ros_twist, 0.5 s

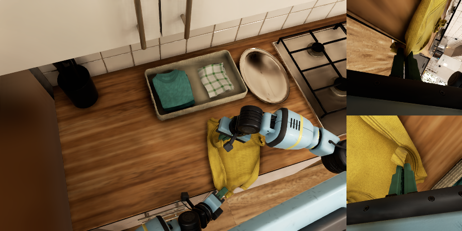R 613 -23 983, 15 20 -97, 56 79 25, 3. L 431 35 922, 38 -79 -49, 22 -44 87, 5. Base. Camera 330 266 1944, 40 -13 -91, -29 -96 1

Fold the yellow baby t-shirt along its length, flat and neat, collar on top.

right_twist: {linear: {x: -0.004, y: 0.007, z: 0.009}, angular: {x: -0.09, y: 0.06, z: -0.02}}
right_gripper: {position: 0.001}
left_twist: {linear: {x: 0.000, y: 0.000, z: 0.000}, angular: {x: 0.00, y: 0.00, z: 0.00}}
left_gripper: {position: 0.002}
cmd_vel: {linear: {x: 0.000, y: 0.000}, angular: {z: 0.000}}
